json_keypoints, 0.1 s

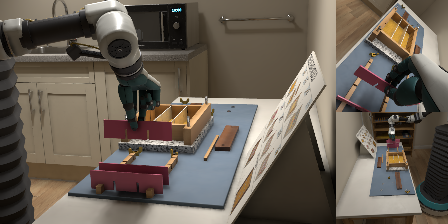R 425 -464 133, 0 0 -100, 50 86 0, 0, tips 15 40 124, 24 53 125, 7 53 125, -10 40 61, -21 40 55. Base. Camera 273 -1380 387, 23 94 -24, 97 -25 -4
{"arm": {"points": [424.6, -463.4, 253.1, 420.1, -472.6, 133.2, 430.2, -455.3, 133.1], "thumb": [15.3, 40.1, 123.7], "index": [24.0, 53.3, 125.0], "middle": [6.7, 53.4, 125.3], "ring": [-9.9, 40.1, 60.8], "little": [-21.0, 40.1, 55.0]}, "base": [0.0, 0.0, 0.000]}

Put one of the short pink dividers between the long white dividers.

{"arm": {"points": [424.9, -463.7, 267.5, 420.2, -472.3, 147.5, 430.3, -455.0, 147.5], "thumb": [16.3, 52.6, 118.9], "index": [22.4, 46.7, 122.4], "middle": [6.0, 46.5, 122.2], "ring": [-9.9, 41.1, 57.8], "little": [-21.0, 40.1, 53.0]}, "base": [0.0, 0.1, 0.000]}
